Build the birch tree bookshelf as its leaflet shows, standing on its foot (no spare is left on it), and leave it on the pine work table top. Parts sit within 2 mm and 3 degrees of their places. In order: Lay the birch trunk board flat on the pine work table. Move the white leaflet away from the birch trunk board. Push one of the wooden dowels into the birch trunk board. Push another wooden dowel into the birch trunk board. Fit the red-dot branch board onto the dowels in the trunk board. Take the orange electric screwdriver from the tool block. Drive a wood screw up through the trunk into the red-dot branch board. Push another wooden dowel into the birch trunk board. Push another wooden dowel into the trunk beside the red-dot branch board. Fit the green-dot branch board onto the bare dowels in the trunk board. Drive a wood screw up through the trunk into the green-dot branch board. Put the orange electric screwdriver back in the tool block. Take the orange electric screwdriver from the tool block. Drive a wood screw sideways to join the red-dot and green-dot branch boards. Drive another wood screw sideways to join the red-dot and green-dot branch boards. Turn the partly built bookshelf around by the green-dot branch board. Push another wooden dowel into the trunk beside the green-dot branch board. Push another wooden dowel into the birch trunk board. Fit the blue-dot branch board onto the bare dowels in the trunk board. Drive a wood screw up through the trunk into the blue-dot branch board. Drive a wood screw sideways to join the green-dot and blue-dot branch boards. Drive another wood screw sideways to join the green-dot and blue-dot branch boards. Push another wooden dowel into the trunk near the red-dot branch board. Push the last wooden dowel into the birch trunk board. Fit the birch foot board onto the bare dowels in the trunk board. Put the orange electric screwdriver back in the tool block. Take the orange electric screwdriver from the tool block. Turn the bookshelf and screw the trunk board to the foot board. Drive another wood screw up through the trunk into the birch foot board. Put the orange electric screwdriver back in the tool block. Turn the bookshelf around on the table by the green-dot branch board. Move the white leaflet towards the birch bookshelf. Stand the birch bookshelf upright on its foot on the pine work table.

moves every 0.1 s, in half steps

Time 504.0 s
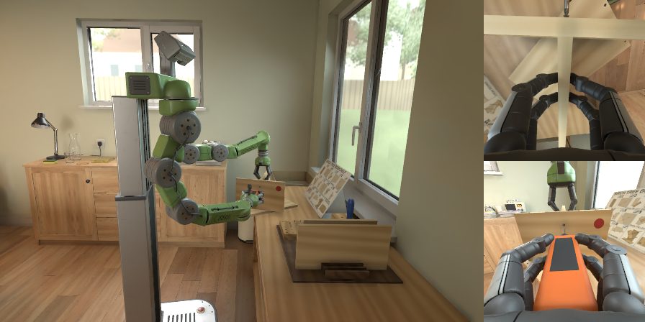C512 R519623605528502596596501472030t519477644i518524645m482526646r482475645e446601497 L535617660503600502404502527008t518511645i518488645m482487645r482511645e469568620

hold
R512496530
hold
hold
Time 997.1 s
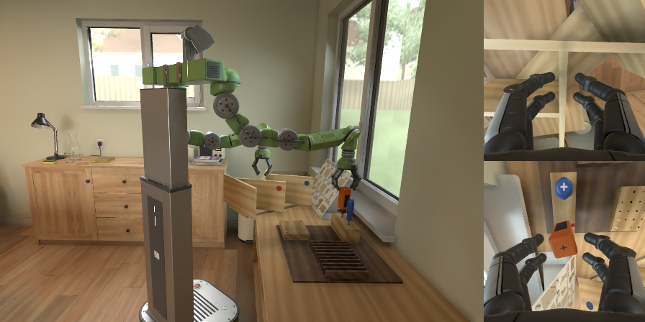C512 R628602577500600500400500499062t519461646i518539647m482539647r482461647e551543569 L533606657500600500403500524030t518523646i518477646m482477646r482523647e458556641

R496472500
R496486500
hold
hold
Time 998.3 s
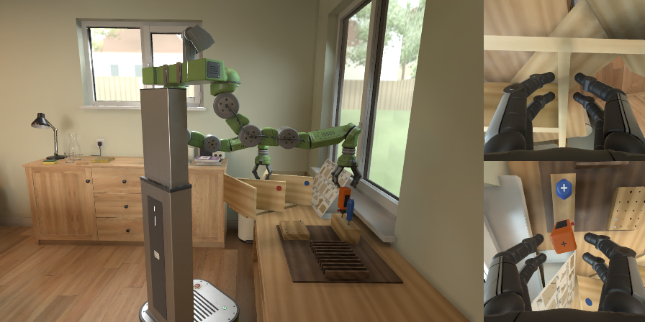C512 R628599577499600500400499499062t519461646i518539647m482539647r482461647e551541569 L533615657500600500403500524030t518523646i518477646m482477646r482523647e458560642

hold
L496500500
hold
Lt500496501i500504501m500504501r500495500
hold
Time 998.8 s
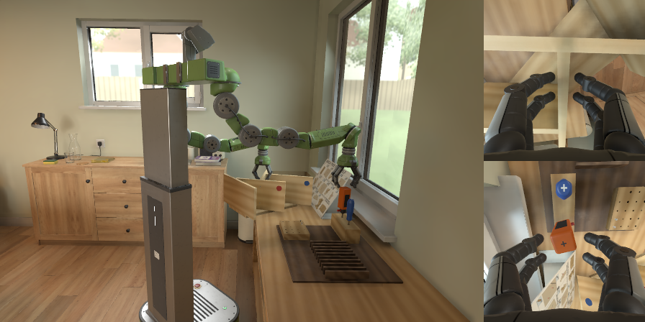C512 R628599577499600500400499499062t519461646i518539647m482539647r482461647e551541569 L533616657500600500403500524027t518522647i518479647m482478647r482522647e458560642

Lt500495500i500504500m500505500r500495500
Lt500494500i500506500m500506500r500495500
Lt500494500i500506500m500506500r500495500
Lt500495500m500506500r500495500
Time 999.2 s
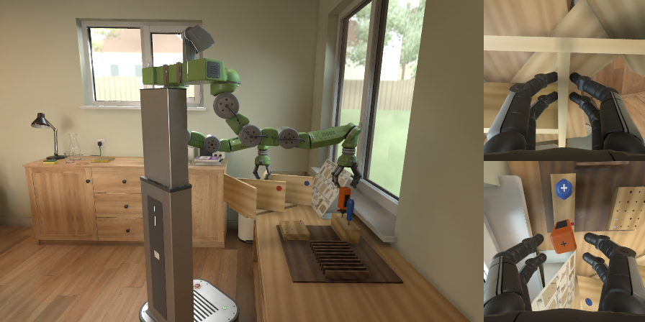C512 R628599577499600500400499499062t519461646i518539647m482539647r482461647e551541569 L533616657500600500403500524016t518516647i518483647m482483647r482517647e458560642

Lt500494500i500501500m500501500r500495500
Lt500494500r500495500
Lt500499499m500500499r500494499
Lt500492496i500512495m500513495r500490496
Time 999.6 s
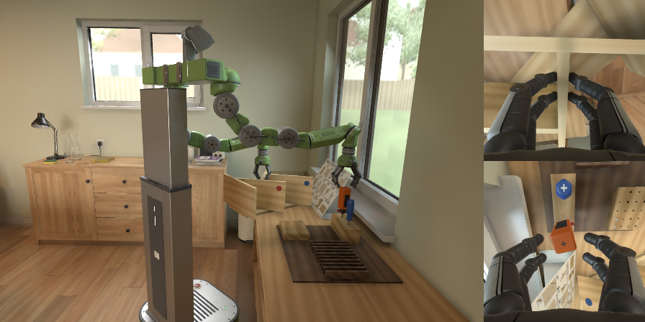C512 R628598577499600500400499499062t519461646i518539647m482539647r482461647e551541569 L533616657500600500403500524013t518512647i518483647m482483647r482512647e458560642

Lt500478488i500534482m500534482r500471483
Lt500467478i500548465m500548465r500457467
Lt500464474i500551459m500551459r500453460
Li500549460m500550460r500454461
Lt500465475i500549461m500549461r500454462
hold
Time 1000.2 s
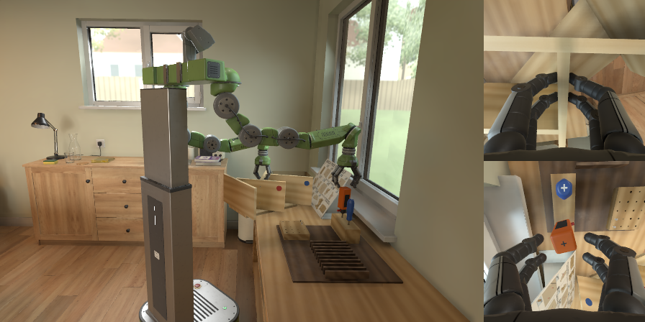C512 R628599577499600500400499499062t519461646i518539647m482539647r482461647e551541569 L533616657500600500403500524008t518510646i518486646m482486646r482510646e458560642

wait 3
L498494500
hold
hold
L496492500
L496490500
L496484500
R494496498 L496480500500498500500
L496478500500492498500
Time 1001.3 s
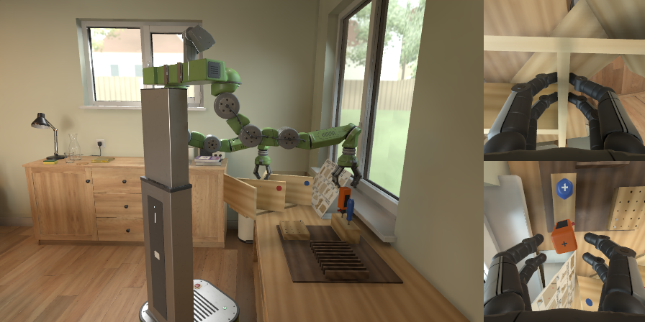C512 R629599577499600500400499499062t519461646i518539647m482539647r482461647e551541569 L533616657499600499403500524008t518510646i518486646m482486646r482510646e457560642

L496474498500486498500
L498474496500476498500
L500474496500468498500
L502474496500464498500
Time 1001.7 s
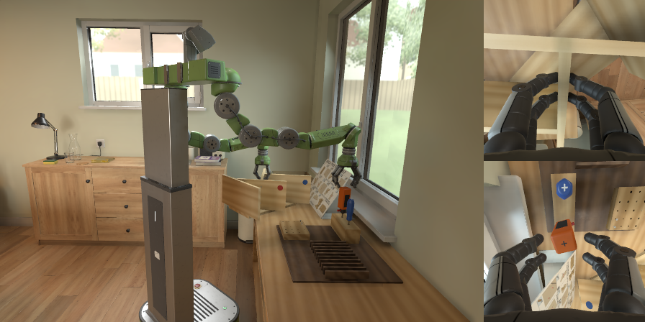C512 R629599577499600500400499499062t519461646i518539647m482539647r482461647e551541569 L533616657500600499400500509008t518510646i518486646m482486646r482510646e457559641

L502476496500462498500
L500478496502462498500
L498478498502464500500e508490502
L498462498500464500500e508490502
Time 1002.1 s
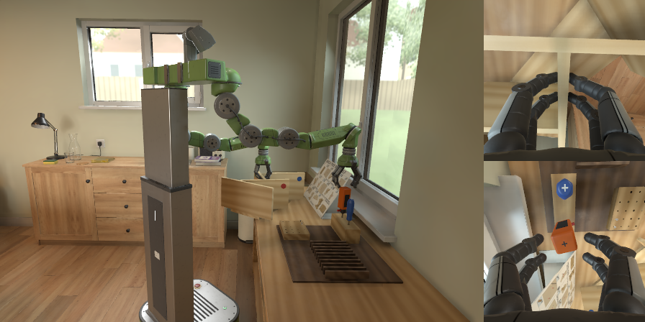C512 R629599577499600500400499499062t519461646i518539647m482539647r482461647e551541569 L534615656500600500401500485008t518510646i518486646m482486646r482510646e457558641

L500462498500464498500e508488502
L500470498500464498500e508486502
L498482496500464500500e508488502
L498480498500462498500e506490502
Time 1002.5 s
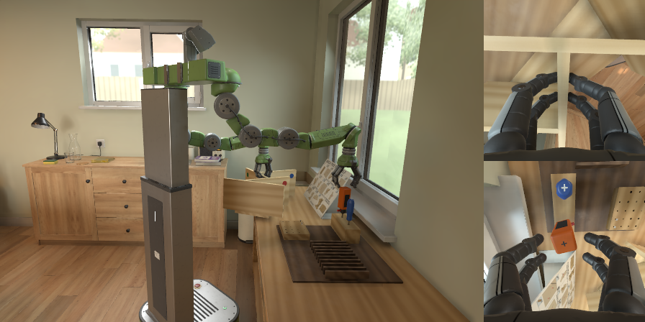C512 R629599577499600500400499499062t519461646i518539647m482539647r482461647e551541569 L534613656500600499410499457008t518510646i518486646m482486646r482510646e458558641

L498478500500464498500e508488502
L498480500502464498500e508488502
L498478500502464498500e510486502
Re504498502 L498480500500464498500e508484502
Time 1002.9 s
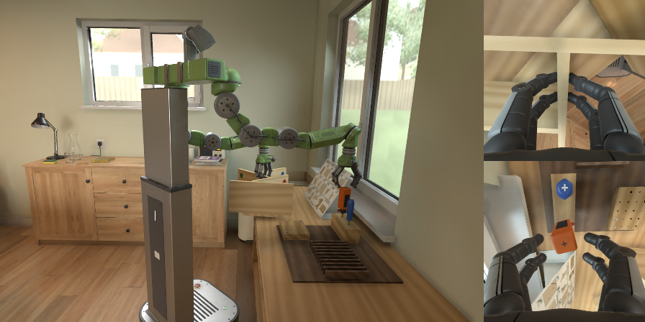C512 R629599577499600500400499499062t519461646i518539647m482539647r482461647e551541569 L535613656500600500425500434008t518510646i518486646m482486646r482510646e458557641

Re504500502 L498478500500464498500e508484504
Re506502502 L498480500500464498500e508484502
L498478502502464498500e508488502
Re506502502 L496480504502464500500e508486504
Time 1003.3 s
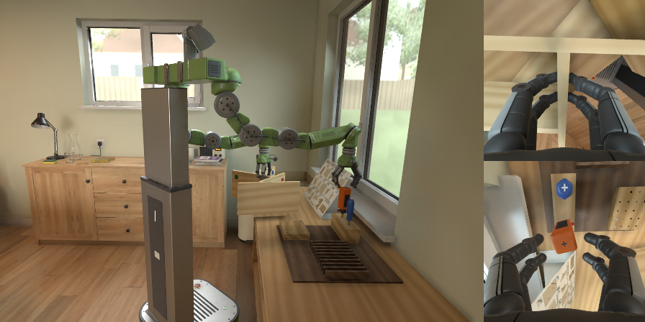C512 R629599577499600500400499499062t519461646i518539647m482539647r482461647e551542569 L535613657501600500445500416008t518510646i518486646m482486646r482510646e458555641

Re506502502 L496478504500464500500e508484504
L496478504500464500500e508484504
L496478502502464498500
L496480502502464498500
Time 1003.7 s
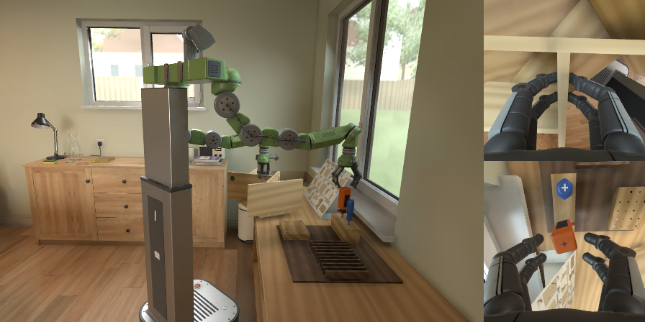C512 R629599577499600500400499499062t519461646i518539647m482539647r482461647e551542569 L535613658500600500469500405008t518510646i518486646m482486646r482510646e458554642

L496480502500466498500
L496478502500478500500
hold
hold
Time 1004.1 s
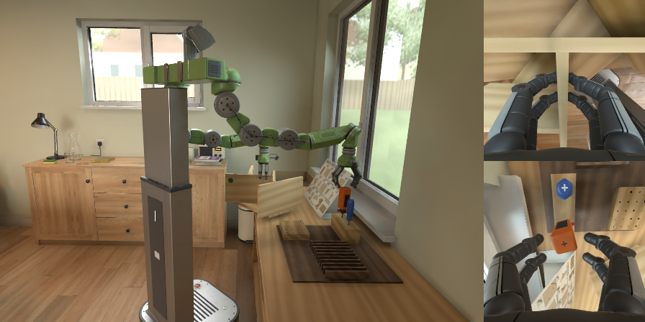C512 R629599577499600500400499499062t519461646i518539647m482539647r482461647e551542569 L535613658500600500486500401008t518510646i518486646m482487646r482511646e458553642

L496480500
hold
hold
L496478500502488498500
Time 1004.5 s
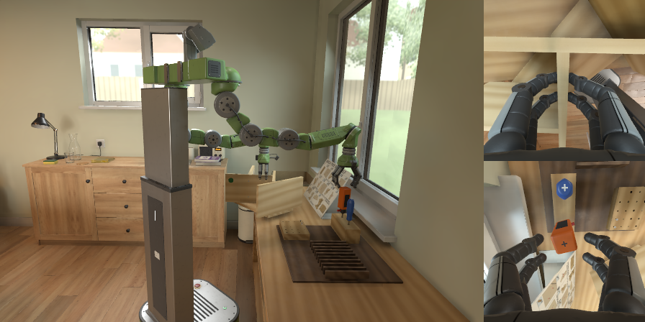C512 R629599577499600500400499499062t519461646i518539647m482539647r482461647e551542569 L535613658500600500485500401008t518510646i518486646m482486647r482510646e458553642

L496478502502474498500
L494480504500464500500
L494480506500460500500
L494480506500462500500
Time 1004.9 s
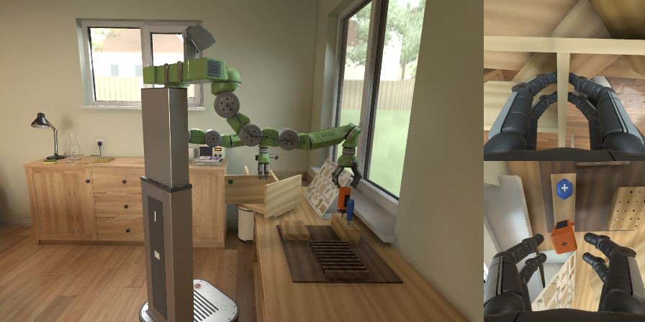C512 R629599577499600500400499499062t519461646i518539647m482539647r482461647e551542569 L535613659500600500508500400008t518510646i518486647m482486647r482510646e458552642

L492478504500464498500
L492478504502464498500
L492478504502464500500
L494478504500464500500
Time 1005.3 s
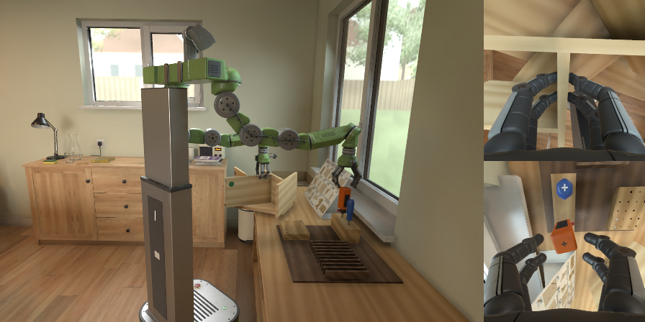C512 R629599577499600500400499499062t519461646i518539647m482539647r482461647e551542569 L534613661500600500534500406008t518510646i518486647m482486647r482510646e457551643

L492478506500464500500
L490478506500464500500
L490478506502464498500
L490480506502466498500
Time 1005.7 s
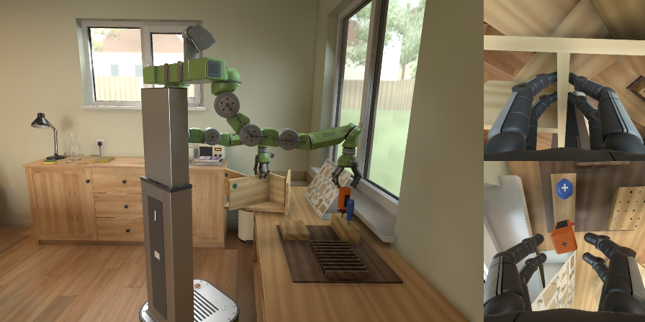C512 R629599577499600500400499499062t519461646i518539647m482539647r482461647e551542569 L533613662500600500555500417008t518510646i518486647m482486647r482510646e457550643

L492480504500468500500
L494482502500476500500
L494486500500486500500
L494490500500494500500
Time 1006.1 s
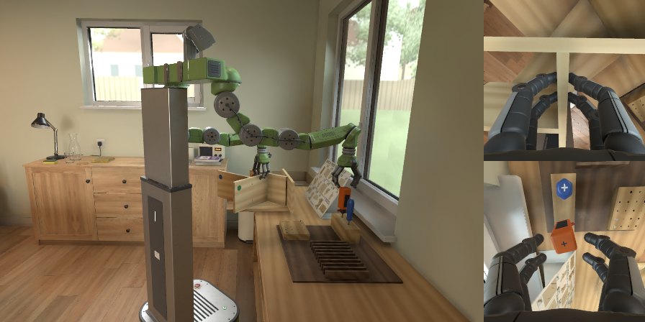C512 R629599577499600500400499499062t519461646i518539647m482539647r482461647e551542569 L532614663500600500571500430008t518510646i518486647m482486647r482510646e456549643

L496490500
L496488498
L496502498t500469480i500544468m500545468r500458469
Lt500486493i500522490m500522490r500480490
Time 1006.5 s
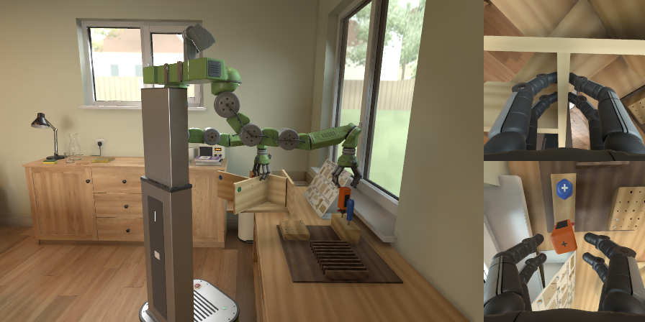C512 R629599577499600500400499499062t519461646i518539647m482539647r482461647e551542569 L532616663500600500572500431008t518510646i518486647m482486647r482510646e456550643

L492498500500500500500t500501500i500500501m500500501r500499500
Lt500501500i500499500m500499500r500501500
Lt500501500i500498500m500498500r500501500
Lt500501499i500498499m500498499r500500499
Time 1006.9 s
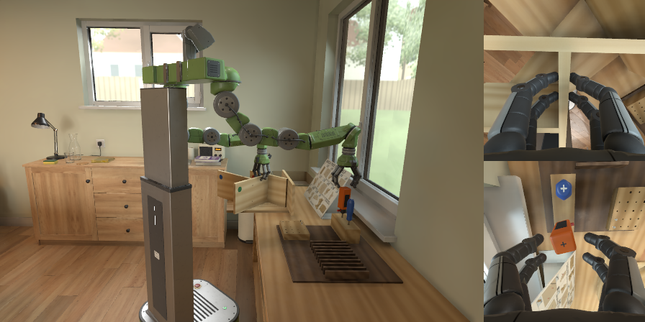C512 R628599576499600500400499499062t519461646i518539647m482539647r482461647e551542569 L533615663501600500572499431013t518513647i518484647m482484647r482513647e457550643

Lt500503499i500496499m500496499r500503499
Lt500509500i500492500m500492500r500510499
Lt500511500i500494500m500494500r500511499
Lt500507500r500508500
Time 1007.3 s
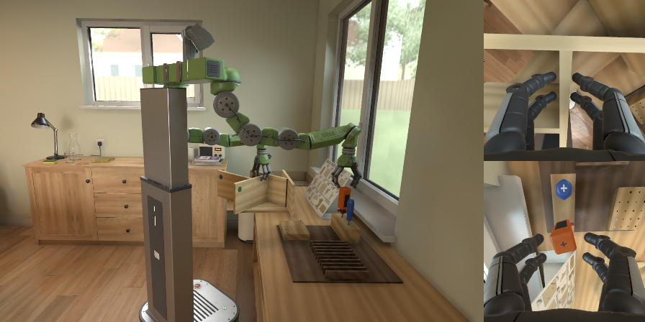C512 R628599577499600500400499499062t519461646i518539647m482539647r482461647e551542569 L532616663501600500572500431027t518521646i518478647m482478647r482521646e456550643

Lt500502500r500503500
hold
hold
L496490500
L496480500
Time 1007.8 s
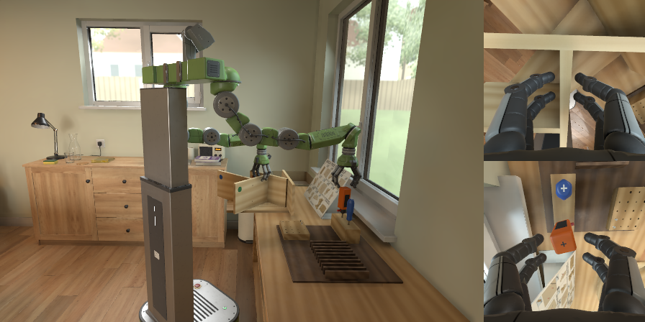C512 R628599577499600500400499499062t519461646i518539647m482539647r482461647e552542569 L532615663501600500572500431030t518523646i518477647m482477647r482524646e456550643

L496472500
L496468500
L498468500
L498470500
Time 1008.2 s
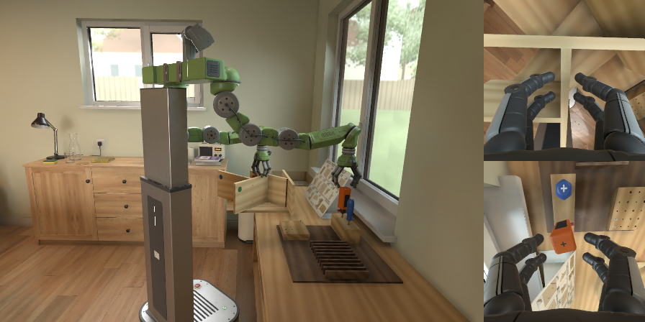C512 R628599577499600500400499499062t519461646i518539647m482539647r482461647e552542569 L532609663501600500572500431030t518523646i518477647m482477647r482524646e456547643

L496476500
L496482500
hold
hold
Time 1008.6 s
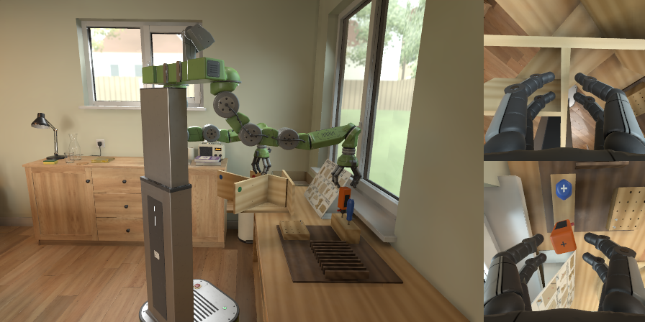C512 R628599577499600500400499499062t519461646i518539647m482539647r482461647e552542569 L532606663501600500572500431030t518523646i518477647m482477647r482524646e456545643

hold
hold
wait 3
R490484514504508498500 L492496520500510500500t500505501i500495500m500495500r500504501
R484470528510514494500 L488492540500520500500t500507501i500493500m500493500r500506501
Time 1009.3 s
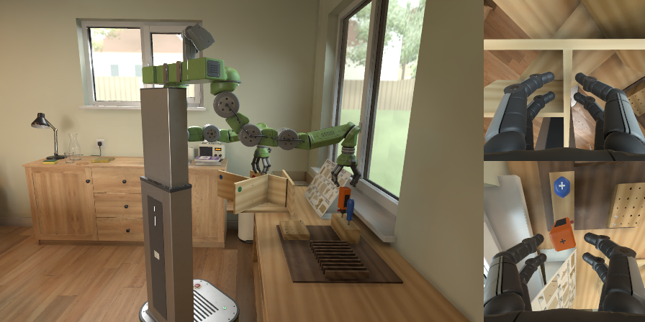C512 R628598577500600501400500501062t519461646i518539647m482539647r482461647e551542569 L532606664500600500570500429032t518524646i518477647m482477647r482524646e456545644

R478458540516520490500 L482488560500528500500t500506500r500506500
R474452546520524488500 L480486570500534498500
R472448550522524488500 L478486574500538498500
R472448552524524490500 L478486574502538500500
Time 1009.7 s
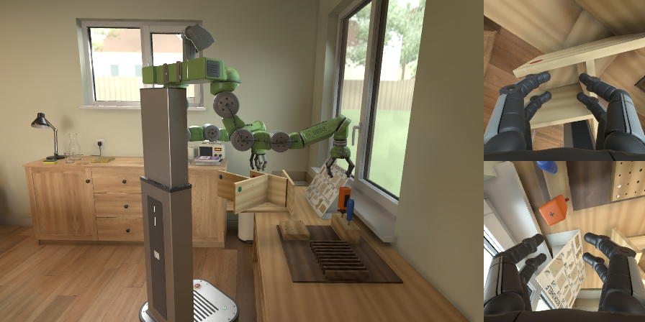C512 R623587588511598515402508520062t519461646i518539647m482539647r482461647e543545569 L528603680501600500548499413044t518530647i518470647m482470647r482530646e456545649

R474448552524526490500 L478488574502538500500e504506532
R476448552524526488500e464504504 L478490572502538500500e504510534
R474448552524526488500e462504506 L478492572502538500500
R472446554524526488500e460504508 L478492572502538500500
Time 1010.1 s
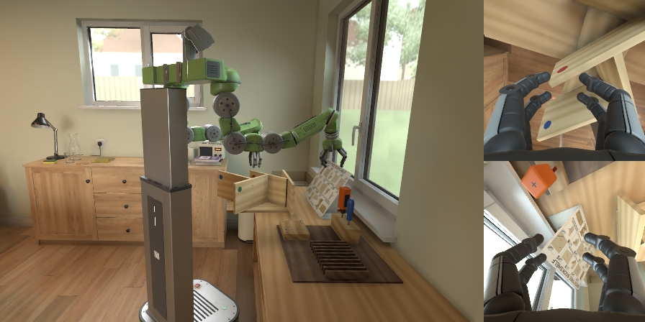C512 R619577598523594527408511538062t519461646i518539647m482539647r482461647e534547570 L524601694501600500526500403044t518530647i518470647m482470647r482530646e456547656

R472448552522526490500 L474498570500538500500
R474446552522526488500 L470498570500538500500
R474448554524526488500 L468500568502538500500
R472450554524526488500 L468502568502538498500
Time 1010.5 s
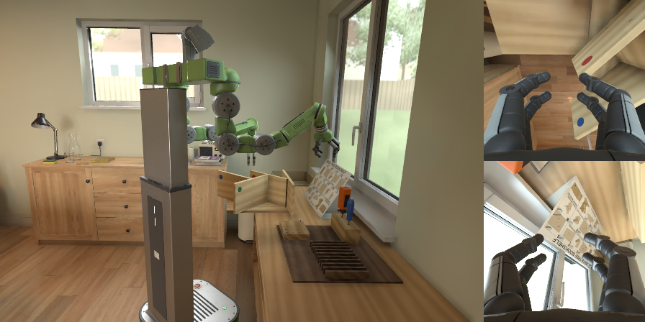C512 R614565611539585537420511559062t519461646i518539647m482539647r482461647e525549572 L518602710500600500494500400044t518530647i518470647m482470647r482530646e456547663

R472450552522524488500 L466502566502538498500
R474450552522524488500 L464504564502538500500
R474448552522526488500 L462506562502538500500
R474448552522526488500 L460508562500538500500
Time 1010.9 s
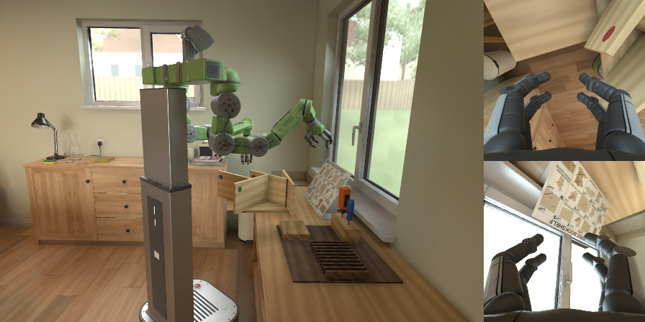C512 R609554623553574541434507575062t519461646i518539647m482539647r482461647e518552574 L511603724501600500467500406044t518530647i518470647m482470647r482530646e454548670

R474452550522524488500 L456508562500540500500
R478458544520520488500 L454506560502540500500
R482468532514516492500 L452506556502538500500
R488478520510510496500 L450506554502538500500
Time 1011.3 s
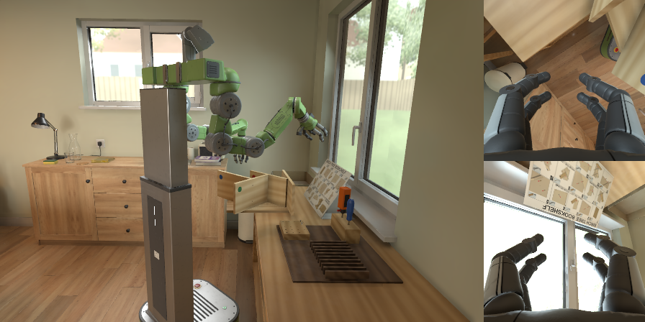C512 R605546631564565541445501584062t519461646i518539647m482539647r482461647e513554577 L501605737501600500441500419044t518530647i518470647m482470647r482530646e451549677

R494488510 L450504554502538500500
R498496502502500498500 L448504554502538500500
R498500498 L444502552502538500500
L440500550500538500500
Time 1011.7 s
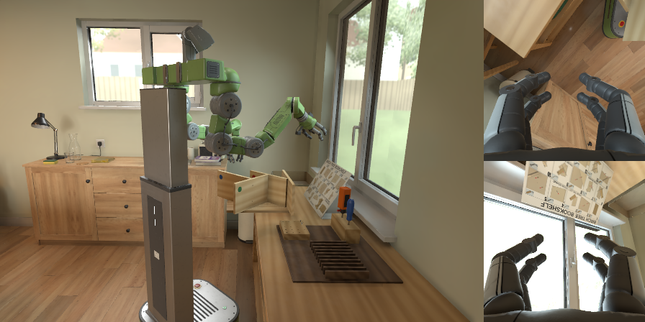C512 R605545632564564542446500584062t519461646i518539647m482539647r482461647e512554578 L490606748501600500421501438044t518530647i518470647m482470647r482530646e447549683

Re502498502 L438496550500538500500e480504532
L436496548502538500500
L434494546502538500500
L438490542502536502500
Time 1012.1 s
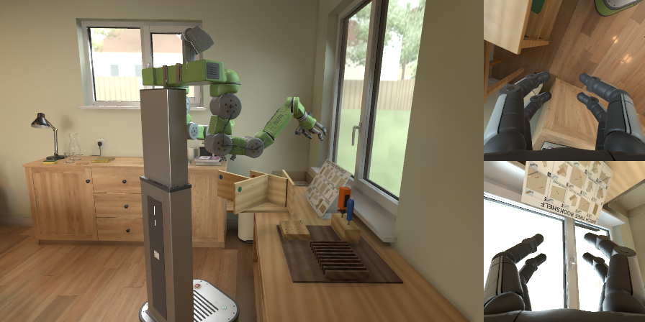C512 R605545632564564542446500584062t519461646i518539647m482539647r482461647e512554577 L476605759501600500407501462044t518530647i518470647m482470647r482530646e442550689

L460494526500522502500
L484496508500508500500
hold
hold
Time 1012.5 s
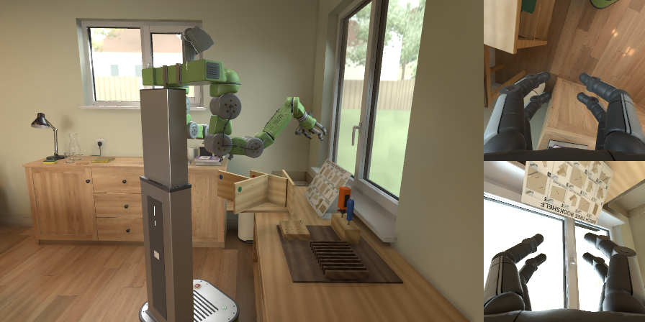C512 R605545632564564542446500584062t519461646i518539647m482539647r482461647e512554577 L473605761501600500405501469044t518530647i518470647m482470647r482530646e440549691

hold
hold
R500500498 L500498496
R502500496
hold
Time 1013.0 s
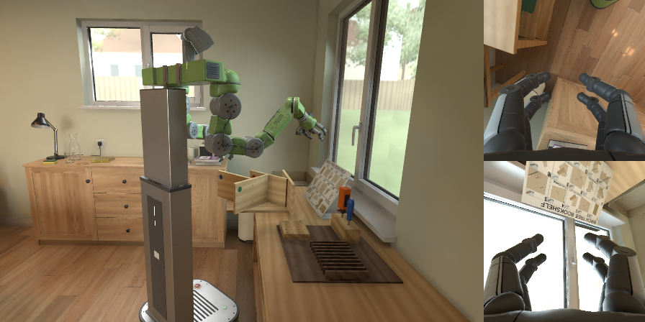C512 R605546632564564542446500584062t519461646i518539647m482539647r482461647e512554577 L473605761501600500405501469044t518530647i518470647m482470647r482530646e440549691

L500498496
hold
hold
L470494516500516500500
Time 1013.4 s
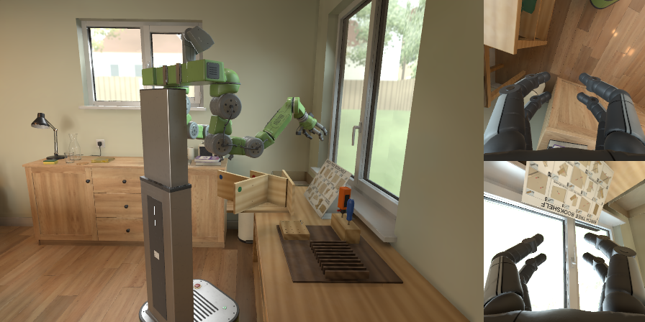C512 R605546632564564542446500584062t519461646i518539647m482539647r482461647e512554577 L473605761501600500405501470044t518530647i518470647m482470647r482530646e440549691

L440488534502532500500
L424484542502538500500
L422482540500538500500
L422480538500538500500
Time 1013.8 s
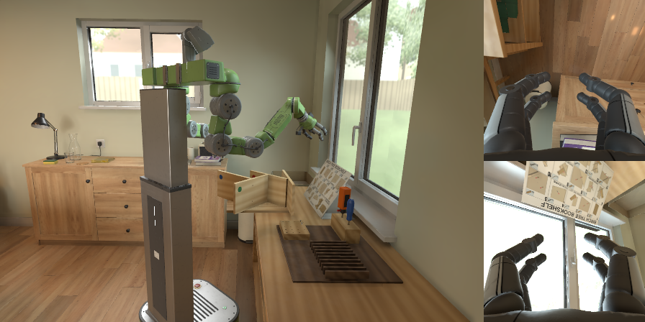C512 R605546632564564542446500584062t519461646i518539647m482539647r482461647e512554577 L457601770501600500400501497044t518530647i518470647m482470647r482530646e434548696

L420478534500538500500
L418478532502538502500
L418476530502538502500
L418476528500538502500
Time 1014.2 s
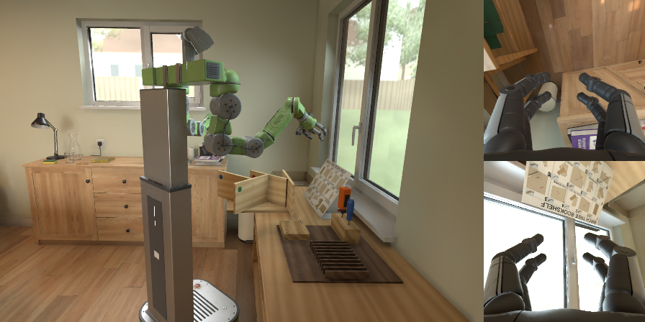C512 R605546632564564542446500584062t519461646i518539647m482539647r482461647e512554577 L440597777500600500403500525044t518530647i518470647m482470647r482530646e427545701

L416476526500538500500
L414476522500538500500
L414476520502538500500
L414478518502538500500
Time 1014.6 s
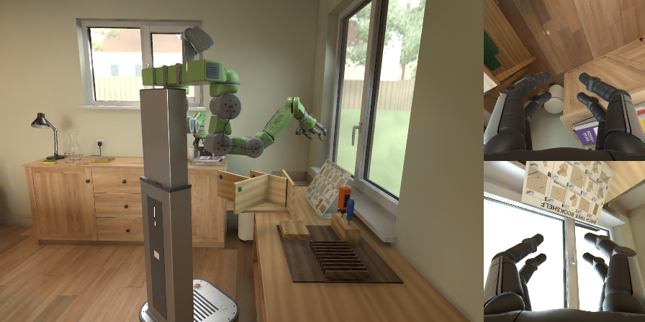C512 R605546632564564542445500584062t519461646i518539647m482539647r482461647e512554577 L422593782501600500414501551044t518530647i518470647m482470647r482530646e418541705

L414480514502540502500
L414480510500540502500
L414480506500538502500
L414482504502538500500
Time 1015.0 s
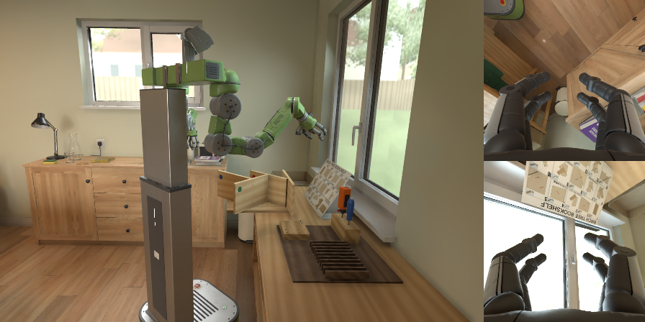C512 R605546632564564542445500584062t519461646i518539647m482539647r482461647e512554577 L404589785500600499432501573044t518530647i518470647m482470647r482530646e409537708

L414486502502538500500
L414488498500538500500
L416490494500538502500
L416492492502538502500
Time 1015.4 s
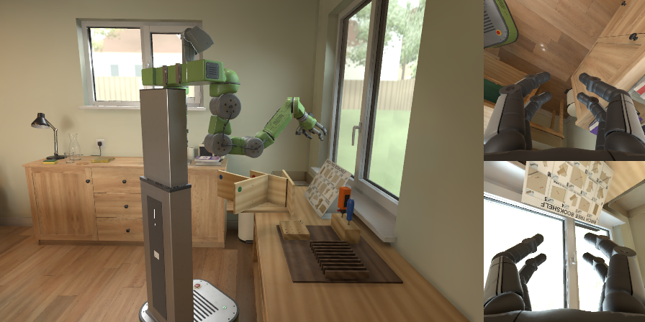C512 R605545632564564542445500584062t519461646i518539647m482539647r482461647e512554577 L386587785500600500455501589044t518530647i518470647m482470647r482530646e400534709

R500500496 L416492488502538500500
L416494484500538500500
L418496482500538500500
L422496480502536500500
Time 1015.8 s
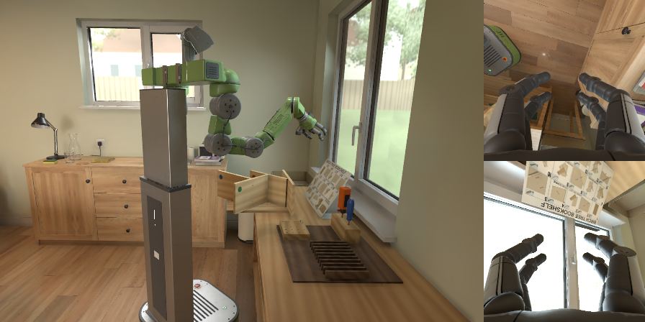C512 R605546632564564542446500584062t519461646i518539647m482539647r482461647e512554577 L368587782501600499481501598044t518530647i518470647m482470647r482530646e391532709

L428496480502532502500
L446498484500524502500
L466498488500516500500
L484498492500508500500
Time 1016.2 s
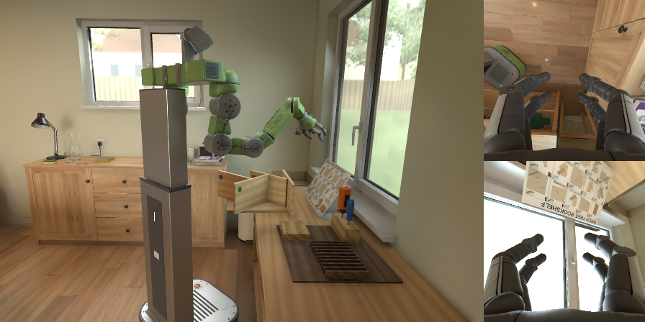C512 R605546632564564542446500584062t519461646i518539647m482539647r482461647e512554577 L358587780501600500497500600044t518530647i518470647m482470647r482530646e385531708

hold
hold
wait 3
L502496496
hold
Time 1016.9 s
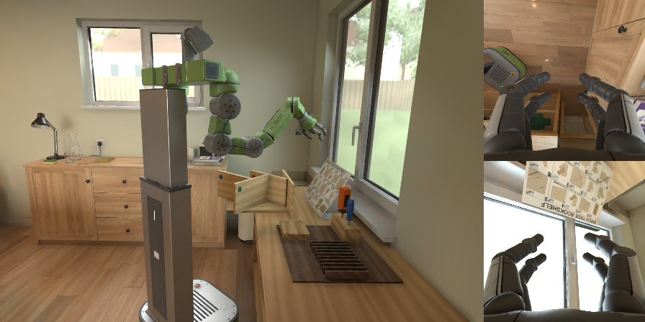C512 R605546632564564542446500584062t519461646i518539647m482539647r482461647e512554577 L358587780501600500498500600044t518530647i518470647m482470647r482530646e384531708

hold
hold
B500500498
B501500494
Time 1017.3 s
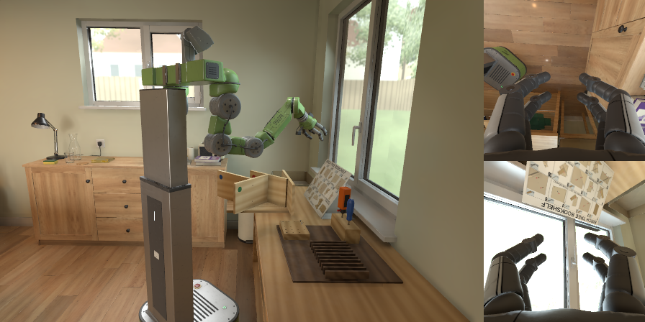C512 R605546631565564542446500584062t519461646i518539647m482539647r482461647e512554577 L358587780501600500498500600044t518530647i518470647m482470647r482530646e384531708

B501501487
B502501480
R502500496 B503502472
B504502466
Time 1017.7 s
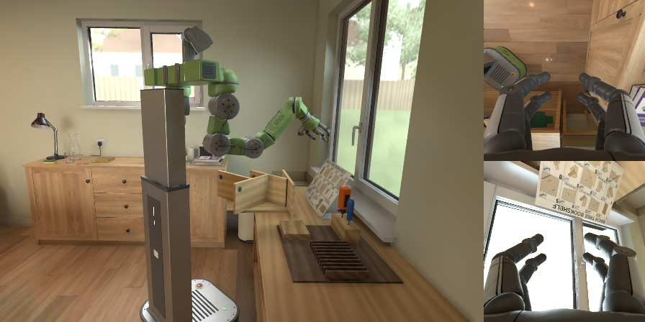C512 R608545623567564538450500587062t519461646i518539647m482539647r482461647e512554574 L369587784501600500503500600044t518530647i518470647m482470647r482530646e392531711

B504502459
B505502453
B506503447
B506503442
